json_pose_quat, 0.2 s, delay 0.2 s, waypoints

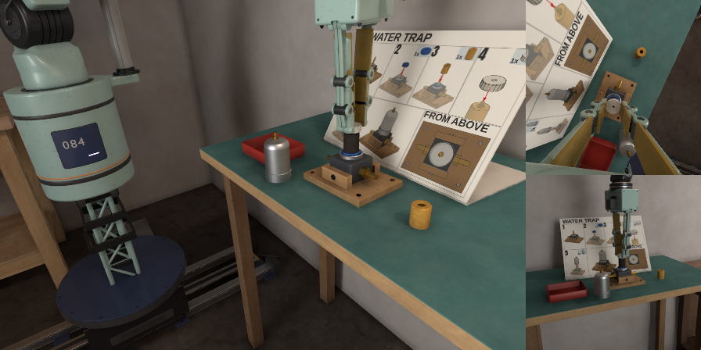R 801 442 141, 0 0 -100, 24 -97 0, 34. Camera 1244 -16 330, -78 45 -43, 53 84 -9
{"arm": {"position": [0.801, 0.442, 0.141], "rotation": [0.002, -0.992, -0.122, 0.000], "gripper": 0.034}}

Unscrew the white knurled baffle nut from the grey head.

{"arm": {"position": [0.800, 0.443, 0.142], "rotation": [0.002, -1.000, -0.015, 0.000], "gripper": 0.044}}
